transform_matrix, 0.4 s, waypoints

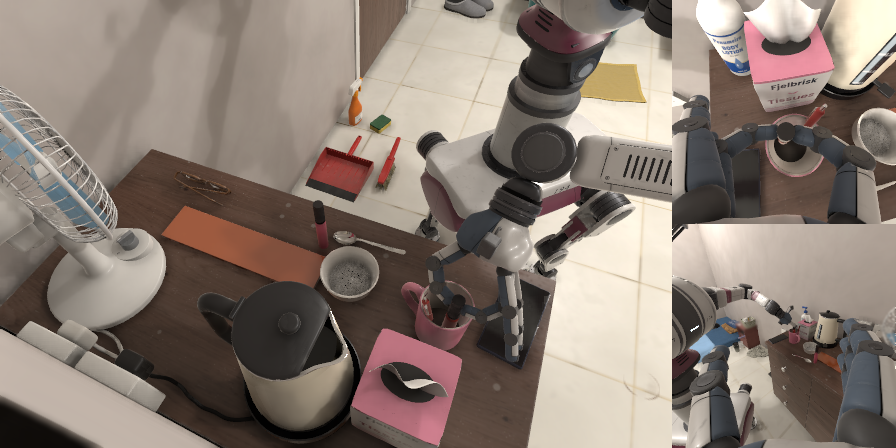R 513 -203 409, -5 100 -7, 100 5 4, 126, tips 0 -75 145, 23 74 147, 0 74 147, -23 74 147. L 550 449 123, 60 37 -71, 50 -87 -3, 11, tips 0 17 129, 23 -87 141, 0 -12 130, -23 -87 141. Camera 764 627 676, -17 -56 -81, -93 35 -5
right matrix: -0.046 0.998 -0.050 0.513 0.068 0.053 0.996 -0.203 0.997 0.043 -0.070 0.409; gripper: 0.126; thumb: 0.000 -0.075 0.145; index: 0.023 0.074 0.147; middle: 0.000 0.074 0.147; ring: -0.023 0.074 0.147
left matrix: 0.631 0.496 0.596 0.550 0.334 -0.868 0.367 0.449 0.700 -0.033 -0.714 0.123; gripper: 0.011; thumb: 0.000 0.017 0.129; index: 0.023 -0.087 0.141; middle: 0.000 -0.012 0.130; ring: -0.023 -0.087 0.141

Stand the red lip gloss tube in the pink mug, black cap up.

right matrix: -0.046 0.998 -0.050 0.512 0.067 0.053 0.996 -0.203 0.997 0.043 -0.070 0.409
left matrix: 0.631 0.495 0.597 0.550 0.335 -0.868 0.366 0.448 0.699 -0.031 -0.714 0.107; gripper: 0.000; thumb: 0.000 0.003 0.120; index: 0.023 -0.084 0.143; middle: 0.000 0.012 0.113; ring: -0.023 -0.082 0.143
